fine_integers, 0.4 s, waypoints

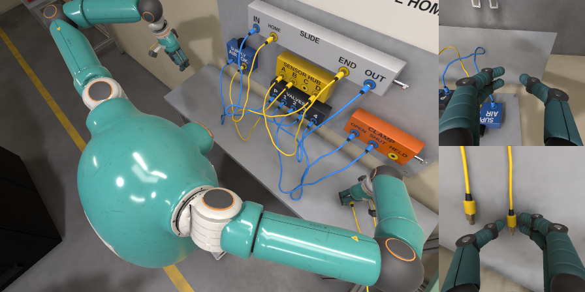R 449 -439 782, 1 5 -100, -77 64 3, 24, tips 0 -21 145, 12 21 147, -12 20 147. L 341 328 1058, 13 0 -99, 0 100 0, 25, tips 0 22 145, 12 -20 146, -12 -21 146. Base. Camera 11 -368 1675, 26 44 -86, 72 -68 -13
44921,-43905,78197,-13179,28206,672,2447,0,-2110,14544,1152,2078,14666,-1151,2014,14675,34139,32841,105771,43,30098,-23,2479,0,2157,14518,1152,-1990,14620,-1151,-2073,14613,0,0,0

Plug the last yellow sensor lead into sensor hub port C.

44918,-43909,77211,-13190,28198,654,2552,0,-2205,14595,1152,2090,14660,-1151,2026,14670,34143,32836,105773,44,30099,-20,2486,0,2118,14517,1151,-1980,14610,-1151,-2085,14607,3,-8,-1
